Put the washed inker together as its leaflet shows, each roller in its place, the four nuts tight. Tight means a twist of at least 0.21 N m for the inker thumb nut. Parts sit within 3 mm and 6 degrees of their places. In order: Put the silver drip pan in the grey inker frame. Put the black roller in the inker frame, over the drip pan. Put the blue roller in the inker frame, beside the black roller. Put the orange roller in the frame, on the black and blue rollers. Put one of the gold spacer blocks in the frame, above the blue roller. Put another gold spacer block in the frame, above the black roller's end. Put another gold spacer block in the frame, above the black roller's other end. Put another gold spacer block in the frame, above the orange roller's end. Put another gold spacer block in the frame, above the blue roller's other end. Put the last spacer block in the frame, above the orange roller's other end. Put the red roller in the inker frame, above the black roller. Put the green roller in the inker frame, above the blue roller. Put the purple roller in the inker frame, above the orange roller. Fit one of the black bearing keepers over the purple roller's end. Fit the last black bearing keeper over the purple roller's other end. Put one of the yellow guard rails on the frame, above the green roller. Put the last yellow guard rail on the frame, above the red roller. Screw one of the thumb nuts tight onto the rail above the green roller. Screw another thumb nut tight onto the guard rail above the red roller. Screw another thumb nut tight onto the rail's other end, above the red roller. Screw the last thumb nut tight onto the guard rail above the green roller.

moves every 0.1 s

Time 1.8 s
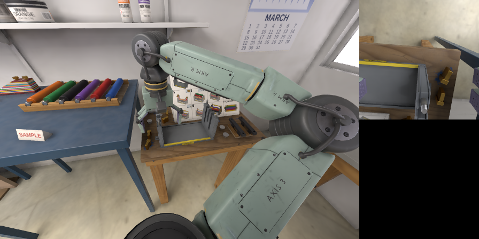C539 R484573331500600500404500472120e561537292 E485539

hold
R500497500
R500491500e500491500
R500483500e500482500
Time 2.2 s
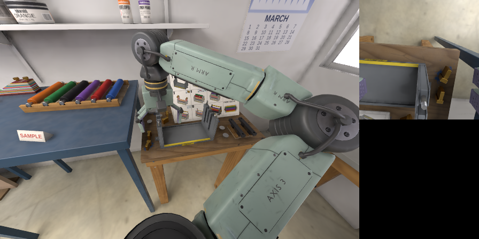C539 R484572331500600500404500472120e561538292 E485539

R500476500e500477500
R500474500e499477500
R500476500e499478500
R500479500e500480500
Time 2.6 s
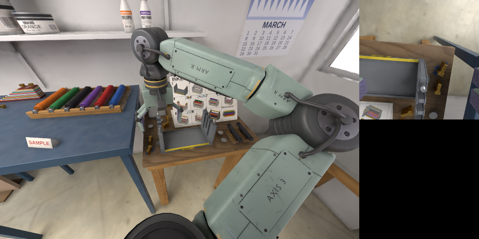C539 R484571331500600500404500472120e561537292 E485539

R500483500e501481500
R500490500e501485500
hold
hold
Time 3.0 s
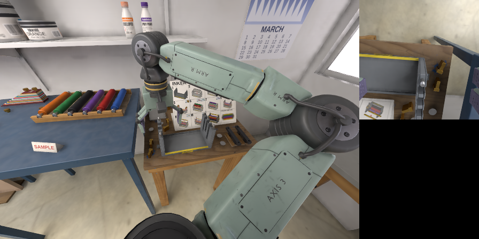C539 R484573331500600500404500472120e561536292 E485539

hold
hold
hold
Re500504504
Re500511510
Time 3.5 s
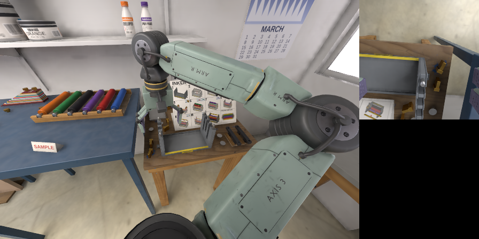C539 R484572331500600500404500473120e561537293 E485539

Re500512510
hold
hold
hold
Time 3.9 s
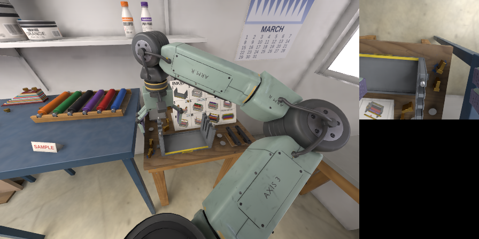C539 R484573331500600500404500472120e561540295 E485539

B501502499
B503506497
B505512494
R499500500 B508518491
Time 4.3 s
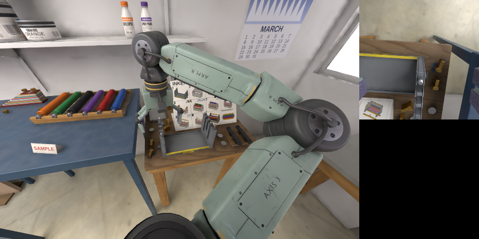C539 R484573331500600500404500472120e562540295 E485539

B510524489
B512529487
B514533485
B516536483
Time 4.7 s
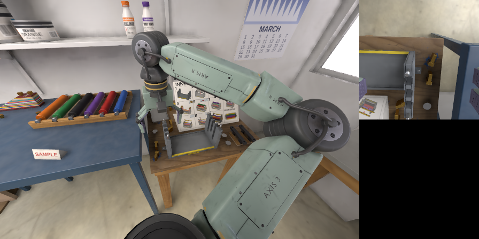C539 R484572331500600500404500472120e563540295 E485539

B517539481
B518540480
B519542480
B518542480
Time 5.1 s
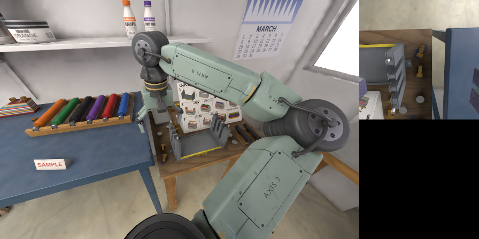C539 R484573331500600500404500472120e563540295 E485539

B518541481
B517540481
B516537482
B515535483
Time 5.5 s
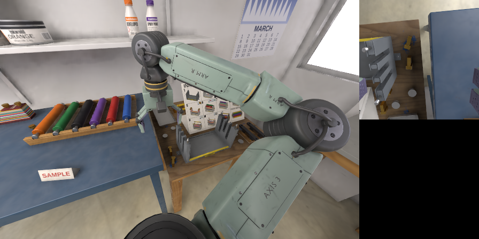C539 R484572331500600500404500472120e563540295 E485539

B514531485
B511526488
B509521490
B507515492
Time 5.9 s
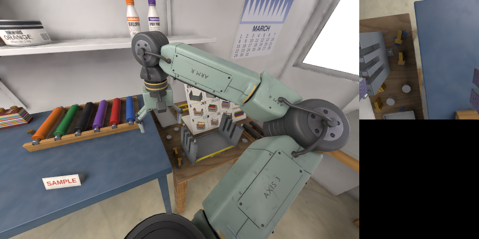C539 R484573331500600500404500472120e562540295 E485539

B505510495
hold
hold
hold
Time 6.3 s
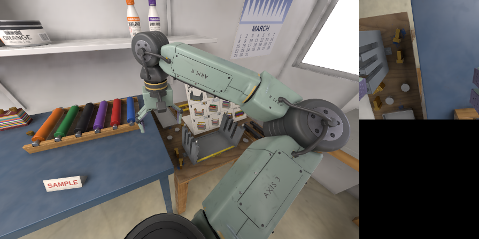C539 R484572331500600500404500472120e561540295 E485539

hold
hold
R499500506500506500460
R499500513500513500460
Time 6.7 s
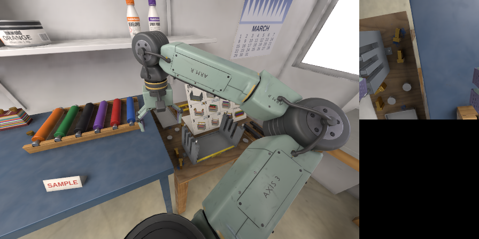C539 R484572333500600500402500479118e561540295 E485539

R500502521500520500460
R503505527500526500460
R505508531500529500460
R505511533501530500460e495505510
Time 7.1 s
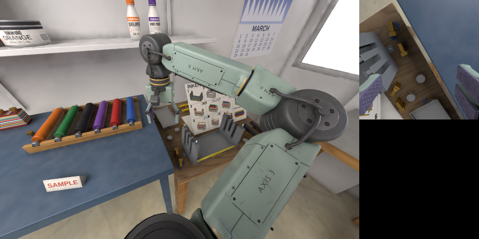C539 R485574343500600499401500511091e558536296 E485539

R505512534501531500460e494507513
R504512533500532500460
R503511533500532500460
R502511532501531500460e491509516
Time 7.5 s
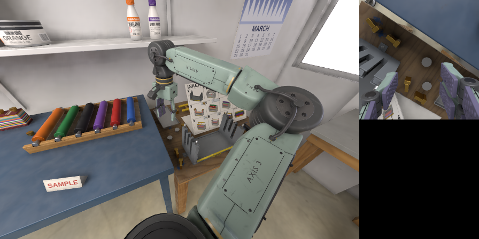C539 R486580359500600499420501560050e554537302 E485539

R501511533501532500467e490512518
R500511533501532500500
R499510533501532500500
R499510533501531500500
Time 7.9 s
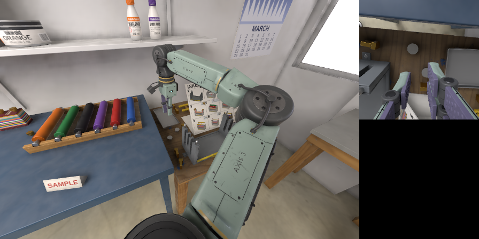C539 R486585374500600499456501590021e548540309 E485539

R499511534501530500500
R499511536501530500500
R499512536501529500500
R499512536501530500500
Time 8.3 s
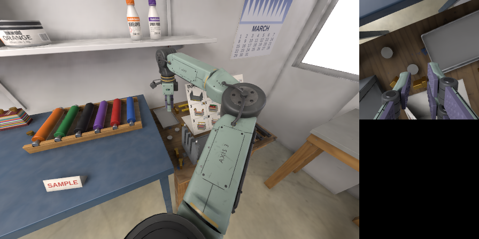C539 R486590389499600499500501600021e540542316 E485539

R500513536501529500500
R500513536501529500500
R502513535501529500500
R503512534501530500500
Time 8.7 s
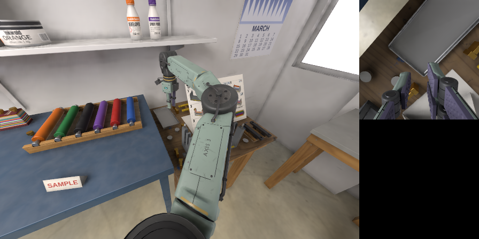C539 R487595404499600499543501590021e529546323 E485539

R505511532501532499500
R506510529501533499500
R507506524501532500500
R507504518501530500500
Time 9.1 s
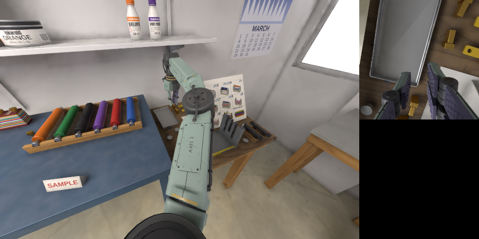C539 R489598415499600499580501560021e516551329 E485539

R505506512501523499500
R502511507500514499500
R500523503500506500500
R500533501501502500500
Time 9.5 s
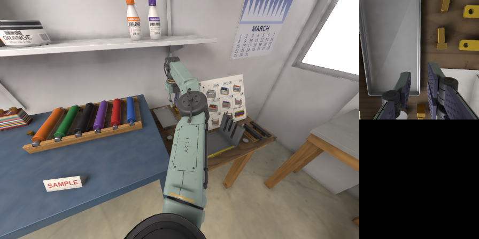C539 R490604418500600499589500545021e512555331 E485539

R501532500
R500525500
R500513500
hold
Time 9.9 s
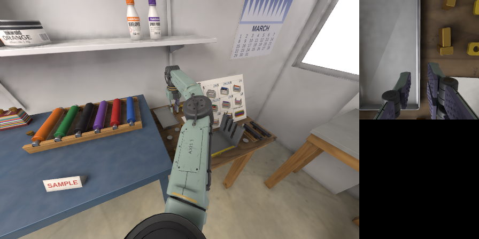C539 R490614418500600500590500545021e516559331 E485539

hold
hold
R500507500
R501515500
R501522500
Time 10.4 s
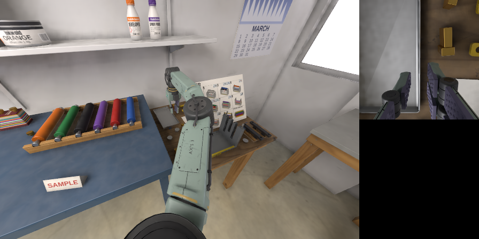C539 R490617418500600500590500545021e517560332 E485539

R501524500
R500521499
R500516500
R500507500
